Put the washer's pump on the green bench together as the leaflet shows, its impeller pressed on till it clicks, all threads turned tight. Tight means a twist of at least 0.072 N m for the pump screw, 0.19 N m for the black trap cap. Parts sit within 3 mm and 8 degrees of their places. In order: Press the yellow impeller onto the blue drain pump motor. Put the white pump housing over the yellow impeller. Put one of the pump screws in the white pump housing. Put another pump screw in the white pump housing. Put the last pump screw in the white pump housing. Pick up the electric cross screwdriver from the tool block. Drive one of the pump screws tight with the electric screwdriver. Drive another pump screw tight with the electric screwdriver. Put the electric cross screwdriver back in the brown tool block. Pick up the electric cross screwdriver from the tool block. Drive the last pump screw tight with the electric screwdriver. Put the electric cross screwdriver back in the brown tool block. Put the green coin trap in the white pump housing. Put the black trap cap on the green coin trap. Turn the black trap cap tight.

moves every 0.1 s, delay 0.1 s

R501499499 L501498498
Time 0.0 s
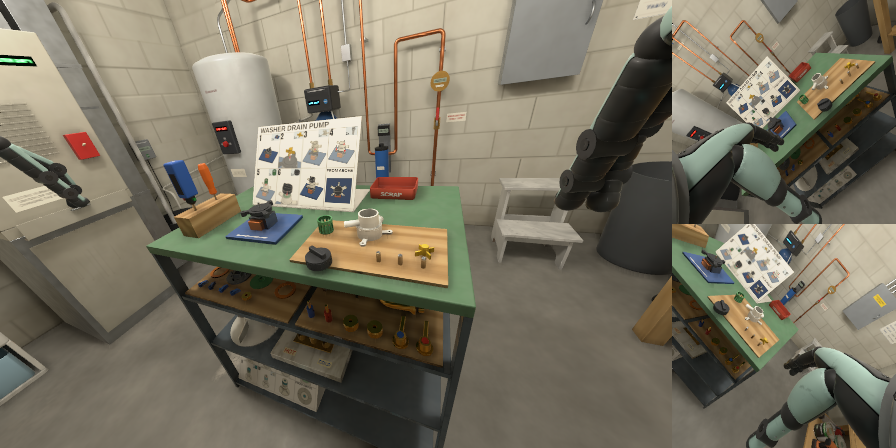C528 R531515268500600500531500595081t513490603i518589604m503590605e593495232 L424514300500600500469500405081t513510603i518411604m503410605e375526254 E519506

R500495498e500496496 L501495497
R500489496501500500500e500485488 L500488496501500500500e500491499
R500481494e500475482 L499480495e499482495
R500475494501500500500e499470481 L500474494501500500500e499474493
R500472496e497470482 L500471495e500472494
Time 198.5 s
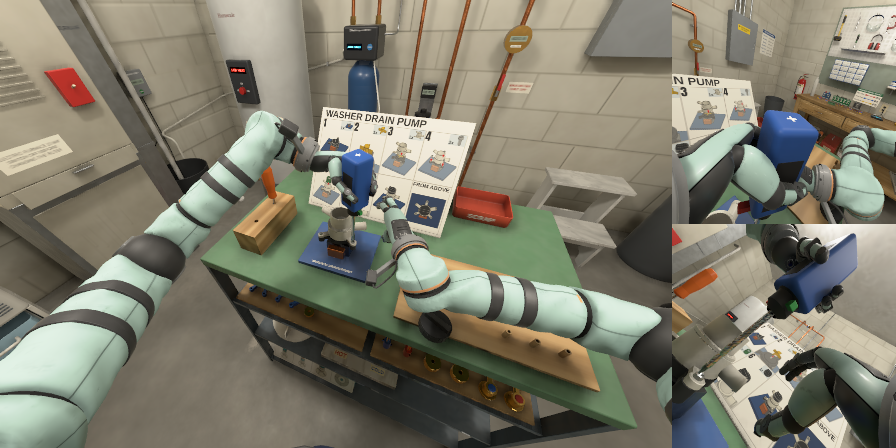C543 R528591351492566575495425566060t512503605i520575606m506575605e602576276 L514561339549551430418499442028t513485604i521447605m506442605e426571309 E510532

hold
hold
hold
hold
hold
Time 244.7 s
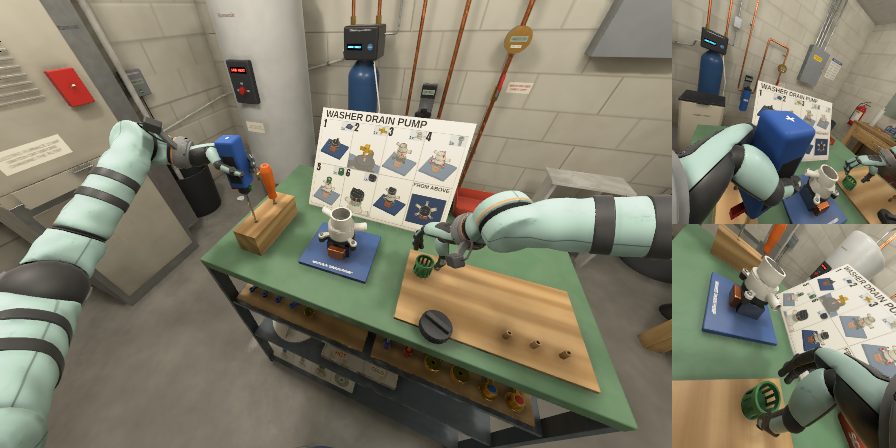C543 R552602334499600500463500593050t513508605i520571606m505570606e614530268 L453562364579542456453495412017t512477602i519446603m505448604e397569294 E510532

hold
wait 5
L502497499500500501500
L503498500
L502501500501500501500
L501503499
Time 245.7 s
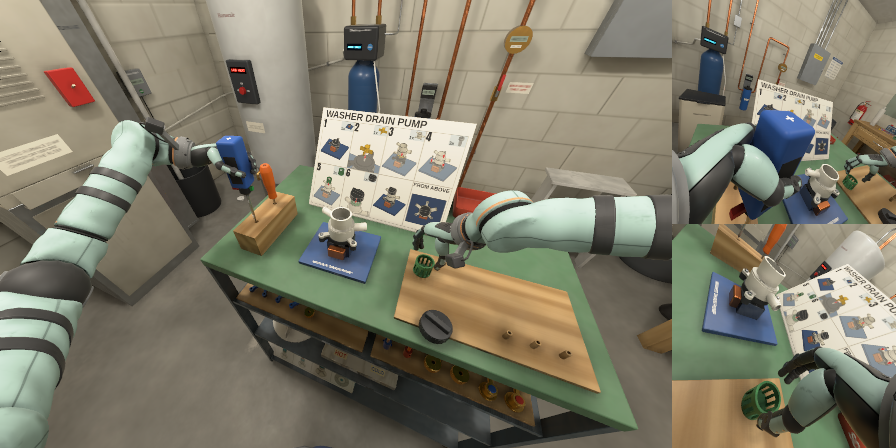C543 R552602334499600500463500593050t513508605i520571606m505570606e614530268 L453562364579542456453495412017t512477602i519446603m505448604e398569295 E510532

L501503498
L500502498
L500500498
L501499498
hold
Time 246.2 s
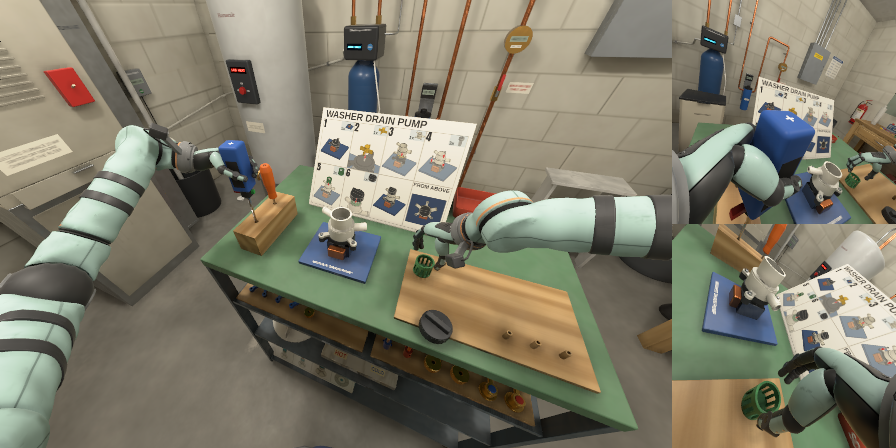C543 R552602334500600500463500593050t513508605i520571606m505570606e614530268 L453565364579543456453495412017t512477602i519446603m505448604e398570294 E510532

hold
L500508499
L500520499
L501525498
L500524498
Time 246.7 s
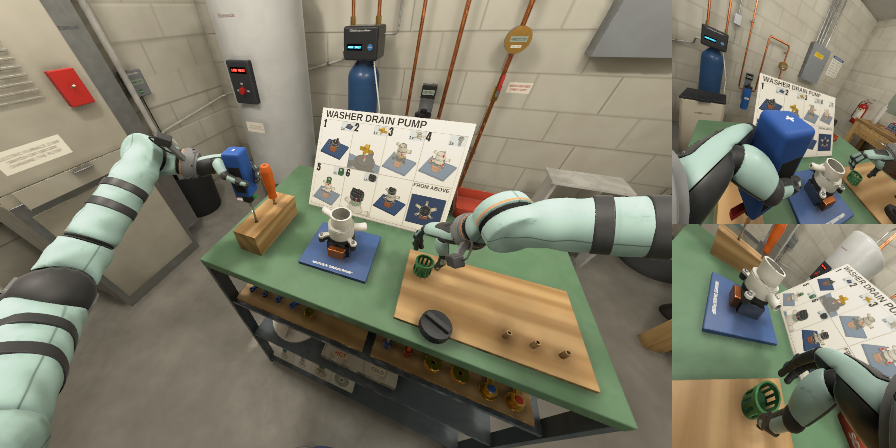C543 R552602334499600500463500593050t513508605i520571606m505570606e614530268 L453571364579542456453495412017t513477602i519446603m505448604e398574293 E510532

L500518498
L501511498t503484495i500511497m500502499
L501504499t501495499i500504499m500501500
L501500499t500501500i500499500m500499500
Lt500501500i499499500m500499500
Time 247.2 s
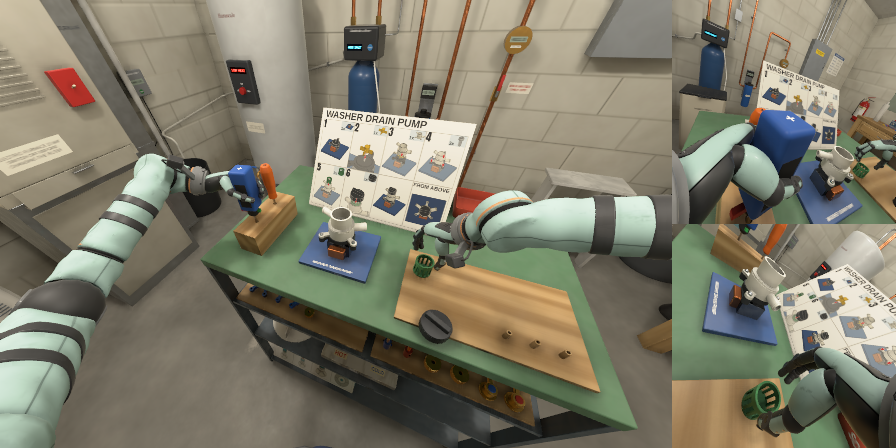C543 R552602334499600500463500593050t513508605i520571606m505570606e614530268 L453579364579543456453495412019t513478603i519446604m505447604e399577292 E510532

Lt500501500i499499500m500498500
Lt500501500i499499500m500498500
Lt500505500i500494500m500492500
Lt500512501i501485501m500486501
Lt500520501i501477501m500482501
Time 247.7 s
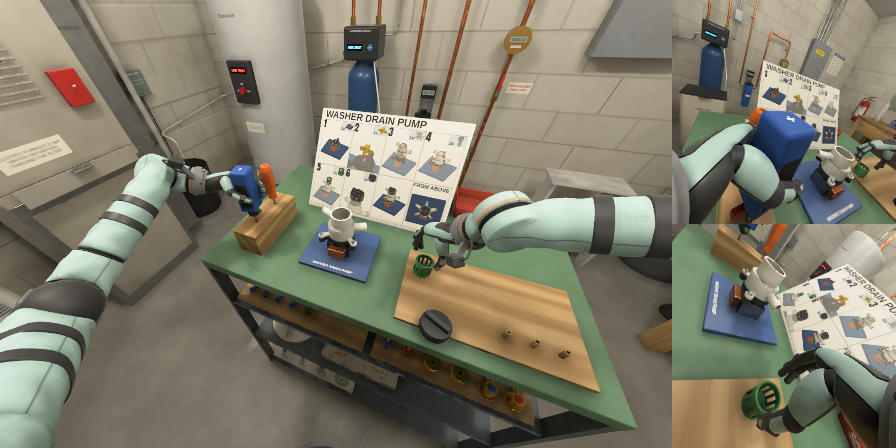C543 R552602334499600500463500593050t513508605i520571606m505570606e614530268 L453579364579543456454495412029t512483603i519440604m505441604e399577292 E510532

Lt501525500i501479501m500481501
Lt500513500i501489500
Lt500504500i500498500
Lt500498501m500497500
Lt500498501i500501500
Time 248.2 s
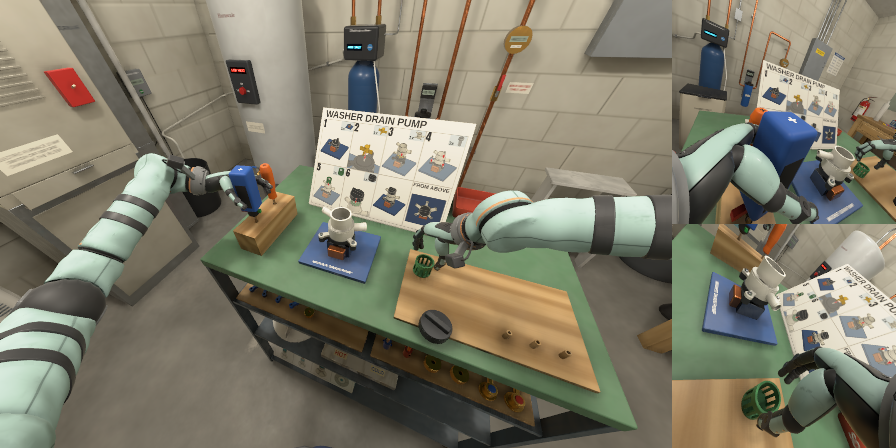C543 R552602334499600500463500593050t513508605i520571606m505570606e614530268 L453579364579543456453495412071t513503604i520419605m505420605e399577292 E510532

hold
Lt500499500
hold
R500500499 Lt500499500
R500506499500499499500
R500512500
R500512500
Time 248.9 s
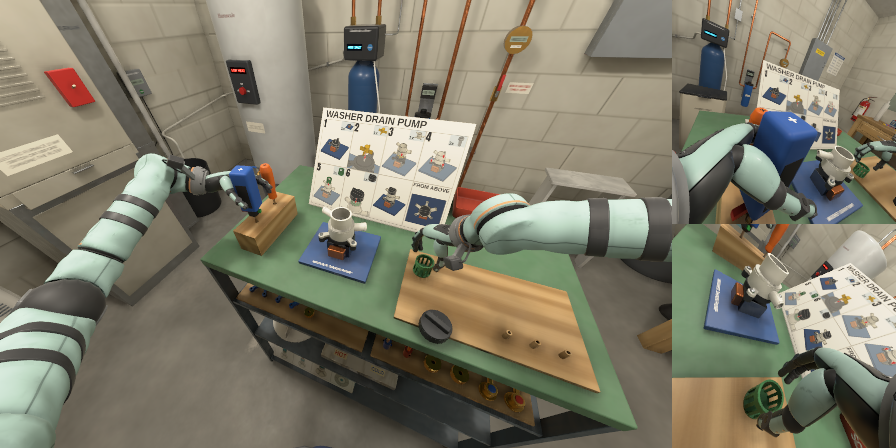C543 R552605334500600499462501593050t513508605i520571606m505570606e613532269 L453579364579543456453495412070t513502605i520420605m505419605e399577292 E510532

R501508499
R501503498
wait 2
Rt500503500i500499500m500497500
Rt500505500i500496500m500495500
Rm500495500
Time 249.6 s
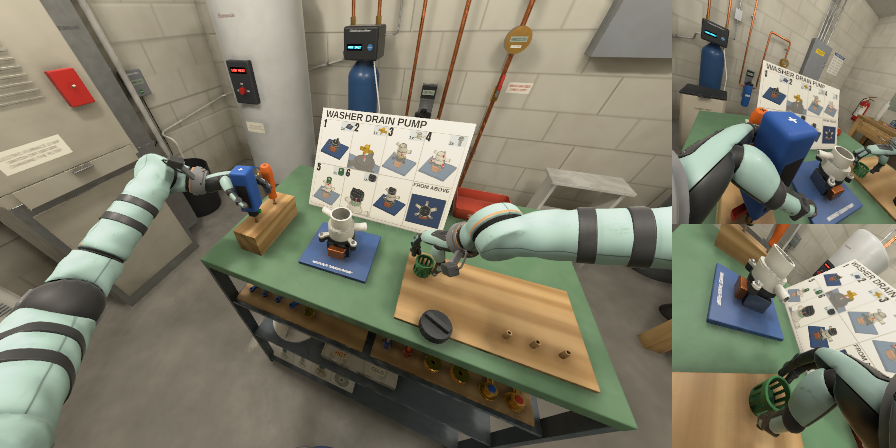C543 R552607334500600499462501593048t513509605i519570606m505569606e613533270 L453579364579543456453495412070t513502605i520420605m505419605e399577292 E510532

Rt500504500i500496500m500494500
Rt500504500i500495500m500494500
Rt500504500i501495500m500494500
Rt500499500i501494500m500500499
Ri500494500
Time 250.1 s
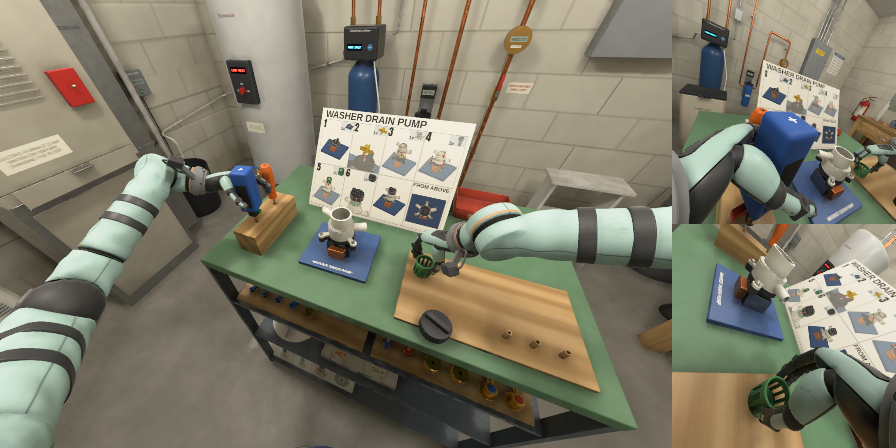C543 R552607334500600499462501593037t513513605i520564606m505562606e613533270 L453579364579543456453495412070t513502605i520420605m505419605e399577292 E510532

Rt500502499i500499499m500497499
Rt500508499i499498499m500495499
Ri500499499
Rt500506500m500497500
Ri500498500
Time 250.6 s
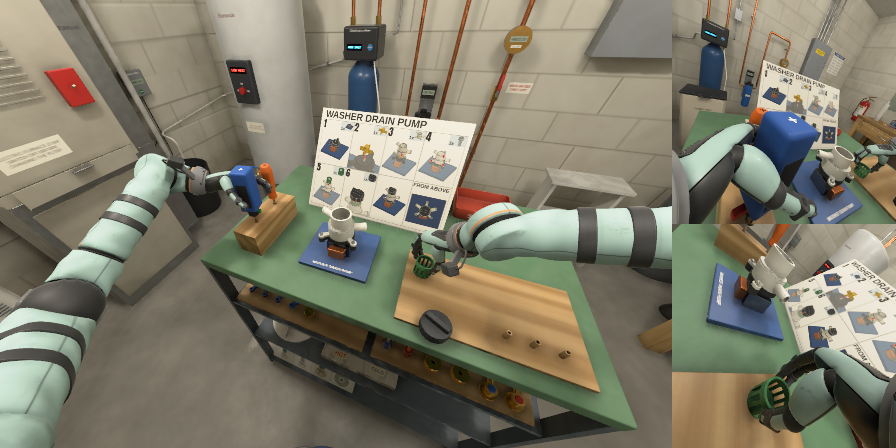C543 R552607334500600499462501593036t513513604i520562605m505561605e613533270 L453579364579543456453495412070t513502605i520420605m505419605e399577292 E510532

Rt501507500
R500498499t501507499m500496499
R500495499i499497500
R500491499
R501487499t500507499
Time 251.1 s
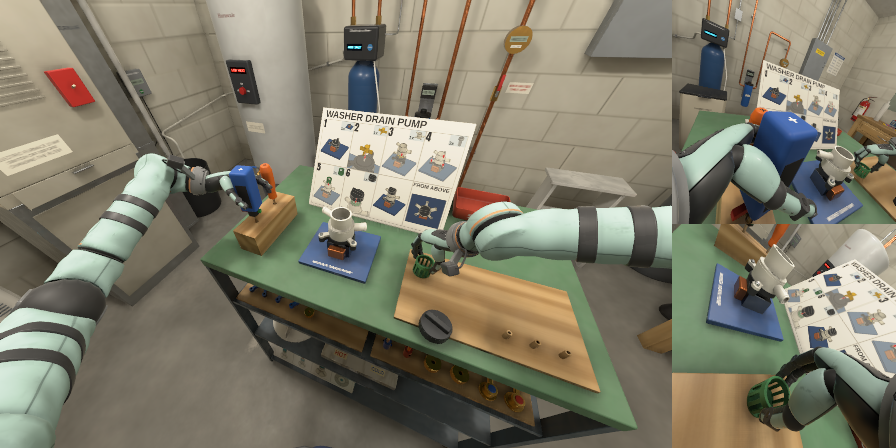C543 R552606334500600499462501593036t513513605i520562606m506561606e613532269 L453579364579543456453495412070t513502605i520420605m505419605e399577292 E510532

R501485499e499490498
R500490498i500497499e498494500
Re498497501
R500498499
hold
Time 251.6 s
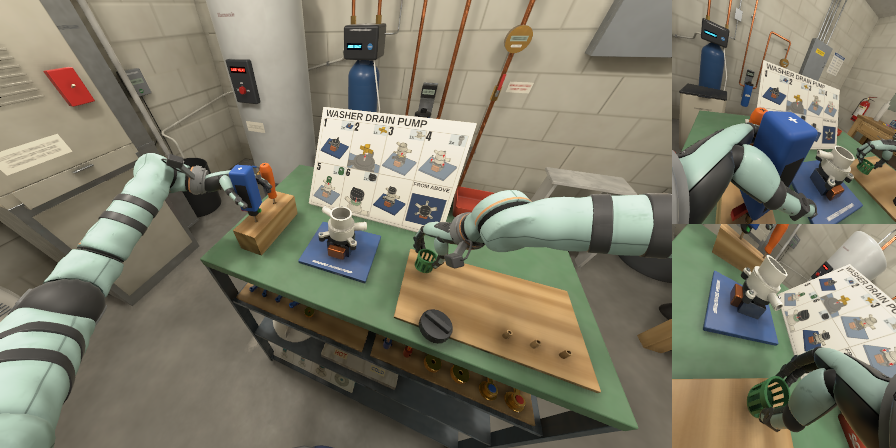C543 R552602334500600500462501593036t513513604i520562605m506561605e613529269 L453579364579543456453495412070t513502605i520420605m505419605e399577292 E510532

R500497499 L499498499
R495488501 L492494503
R488479504501500500500 L484489508
R480471507501500499500 L477485512
R473465510 L473483514e516482519
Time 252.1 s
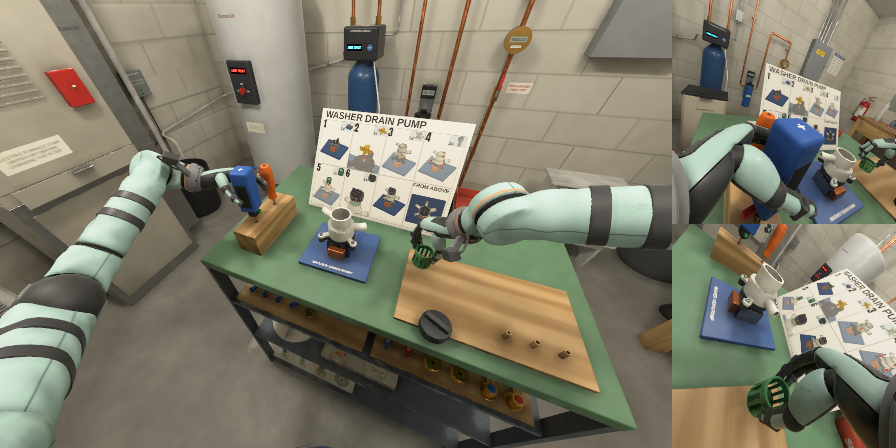C543 R548596336501600500462500593036t513513604i520562605m506561605e609525271 L448576368579543456453495412070t513502605i520420605m505419605e400572296 E510532

R469463511 L476485512e519484519
R468464511501500499500 L483489508e516484516
R466466512 L492493503
R464470513
R461478514501500499500
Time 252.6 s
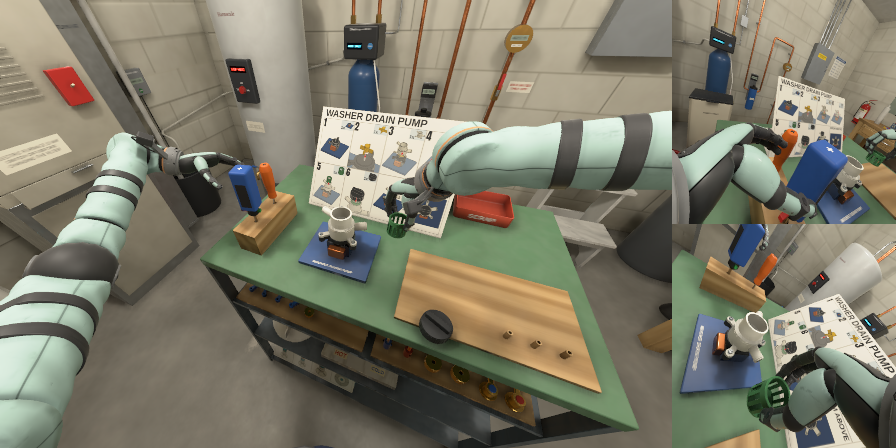C543 R530577343502600501462500593036t513513604i520562605m506561605e594516278 L438571373579543456453495412070t513502605i520420605m505419605e406566301 E510532

R458486515
R457492516t500508499m500495498
R459498516502500500500t500509499i499496500m500494498e456506516
R470504511
R483507506
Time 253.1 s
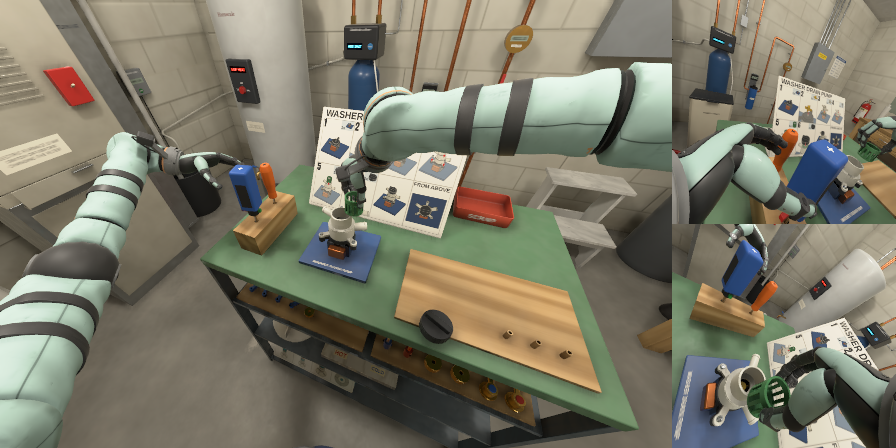C543 R507573353504600501462500593036t513513604i520562605m506561605e572517286 L439571373579543456453495412070t513502605i520420605m505419605e406566301 E510532

R493505502501500500500
hold
hold
hold
R502500500500500502500
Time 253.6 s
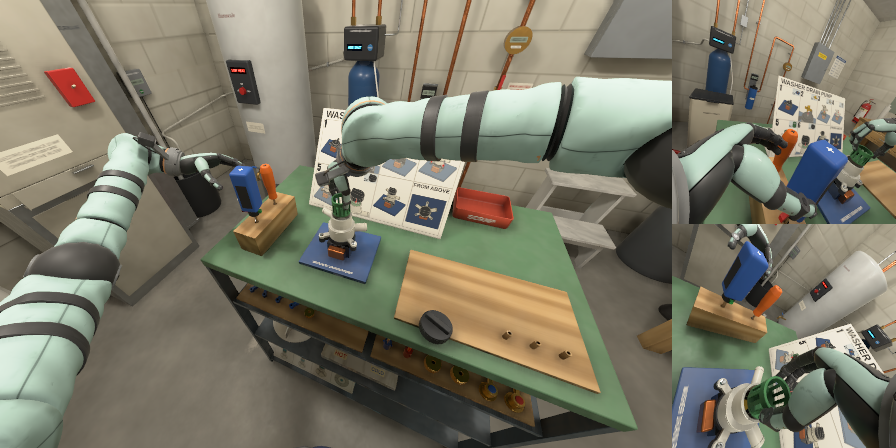C543 R504575354504600502462500593036t513513604i520562606m506561605e570518287 L439571373579543456453495412070t513502605i520420605m505419605e406566301 E510532

R502502501499500503500
R502502500
R501501499500500501500
R501500498
hold
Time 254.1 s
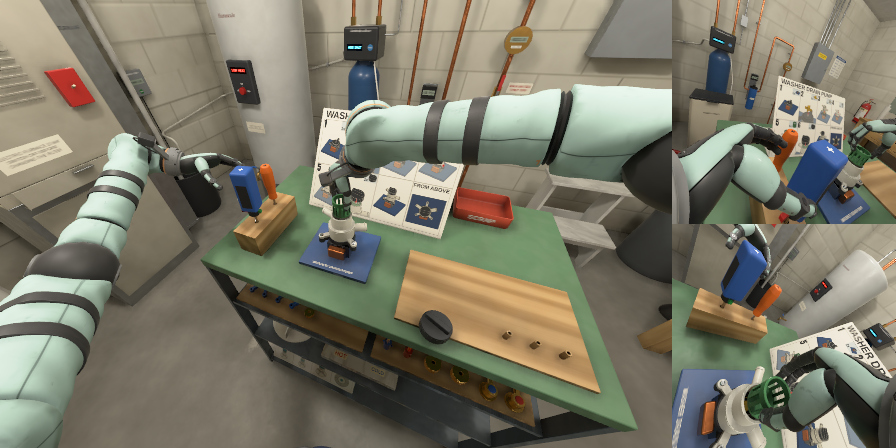C543 R504576355501600501462500593036t513513604i520562606m506561605e571520287 L439571373579543456453495412070t513502605i520420605m505419605e406566301 E510532

hold
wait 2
R501499498
R501500498
R501502499
R501503499
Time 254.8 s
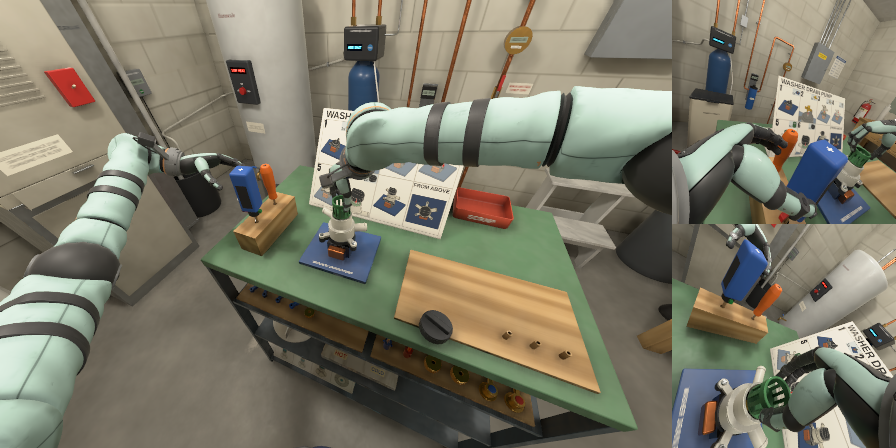C543 R504577355501600501462500593036t513513604i520562606m506561605e571520288 L439571373579543456453495412070t513502605i520420605m505419605e406566301 E510532

hold
hold
hold
hold
hold
R501498498
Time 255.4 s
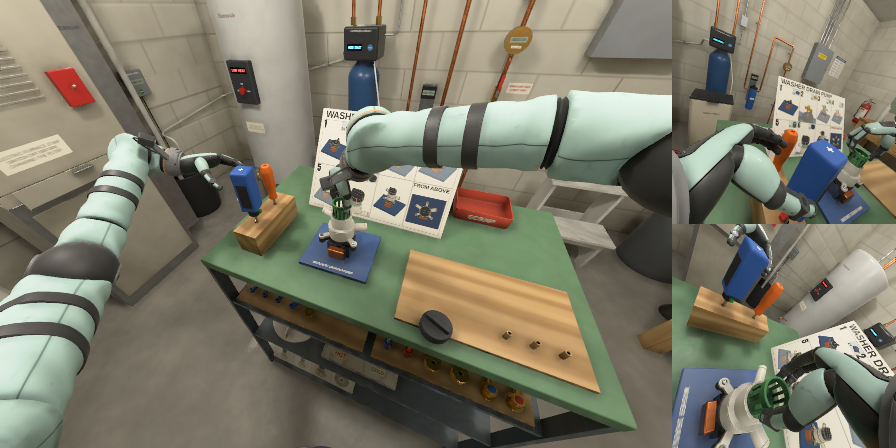C543 R504578355501600501462500593036t513513604i520562606m506561605e571520288 L439571373579543456453495412070t513502605i520420605m505419605e406566301 E510532

hold
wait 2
R501506498t499508499i500497499
R501513498
R501513499
R501510499t500507500i500498500m500496499
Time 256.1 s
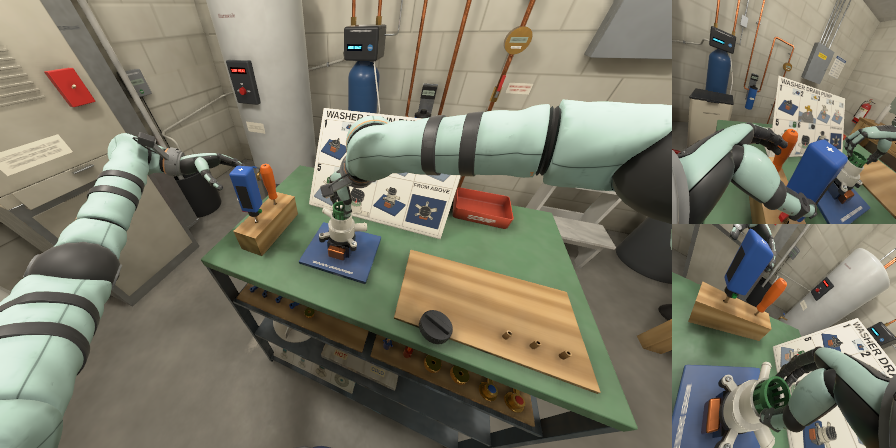C543 R504582355501600501462500593036t512513604i520562605m506561605e571523289 L439571373579543456453495412070t513502605i520420605m505419605e406566301 E510532

R501505498t500502500i500499500m500499500
Rt501500500i500501500m500501500
Rt500499500i500502500m500502500
Rt500498500i500502500m500502500
Rt500498500i500503500m500503501
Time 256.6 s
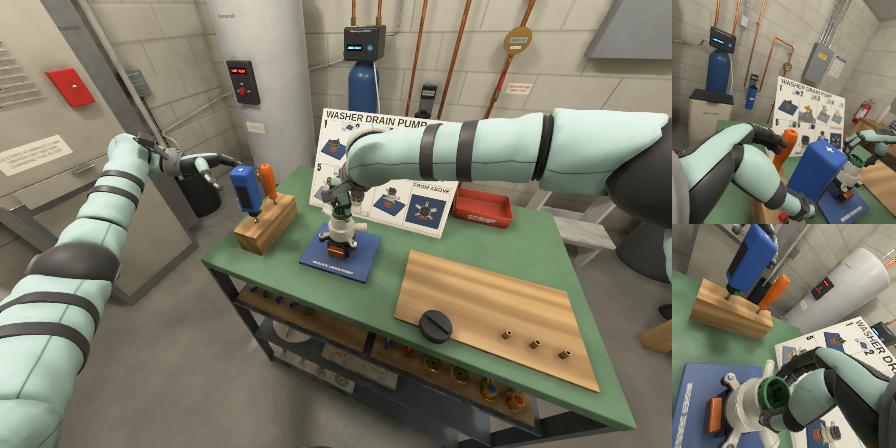C543 R504584355501600501462499593039t513511605i520563605m505562604e571523289 L439571373579543456453495412070t513502605i520420605m505419605e406566301 E510532

Rt500496500i500505500m500505501
Rt500496500i500505500m500506501
Rt500498500i500503500m500507501
Rt500501500m500507501
R501498499m500506501
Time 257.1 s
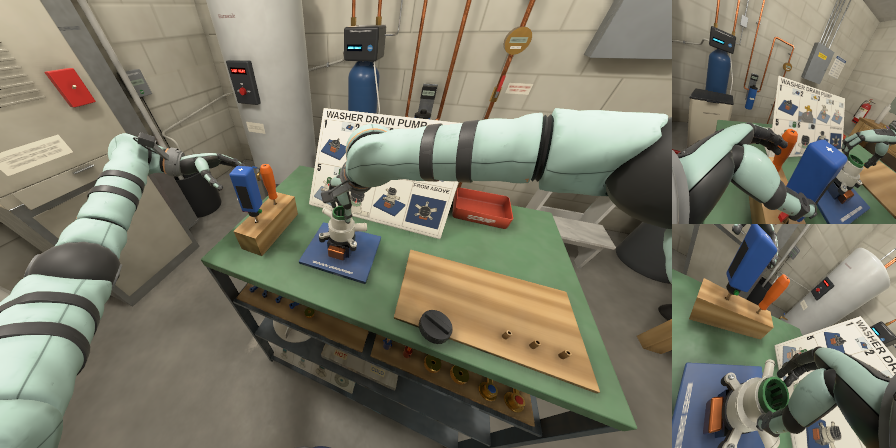C543 R504584355501600501462499593048t513508605i520568605m505568605e571523289 L439571373579543456453495412070t513502605i520420605m505419605e406566301 E510532

R502486498m500501500
R504476494500499500500t500498500i500504500m500503500
R514479481500494500500t500492500i500510500m500508500 L501497497500500500500
R526487468500489500500t500491500m500509500
R532494462500487500500e543494484
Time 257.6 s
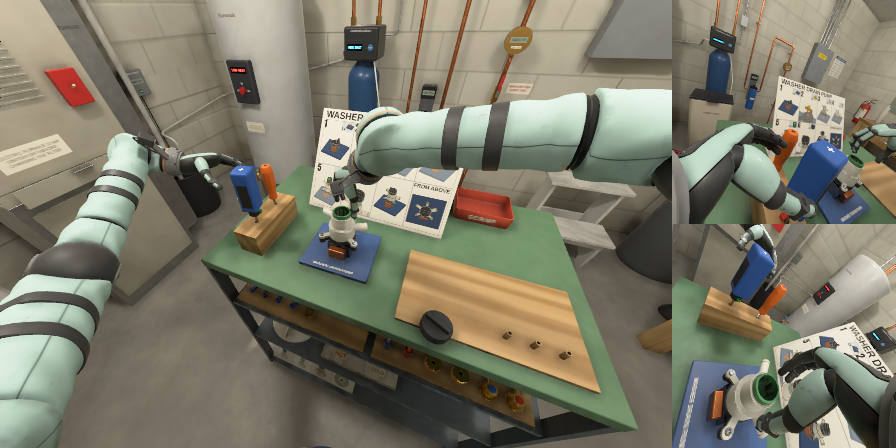C543 R510576347501600502454499589061t513503605i520576605m505576605e582518285 L439571373579543456453495412070t513502605i520420605m505419605e407566301 E510532

R533497461499486500500e543497481
R532500461499486500500
R532502461498486500500
R532507462498486500500
R531513463499485500500
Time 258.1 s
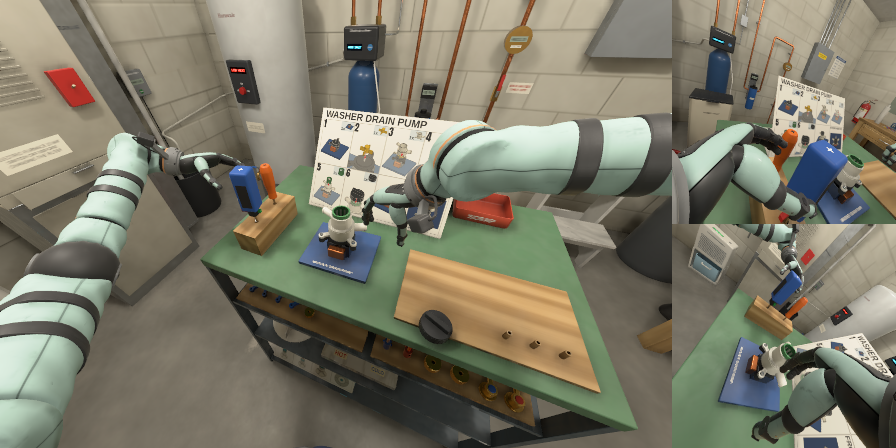C543 R527578326501600502433499574066t513499605i520578605m505579605e605519271 L438571373579543456453495412070t513502605i520420605m505419605e406566301 E510532

R529520465499485500500
R527525467498486500500
R525530469498486500500
R524533470499486500500
R523533472499486500500
